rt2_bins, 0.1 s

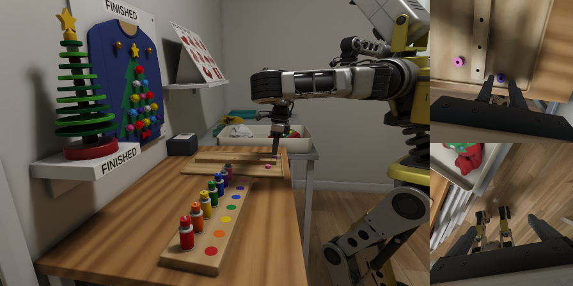R 306 -151 245, 0 0 -100, 0 -100 0, 110. L 365 255 45, 9 8 -99, 61 -79 0, 32. Base. Camera -279 989 356, 80 -54 -27, -58 -82 -5

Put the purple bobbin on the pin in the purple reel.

0 128 128 128 128 128 128 0 128 128 127 128 128 128 181 128 128 128
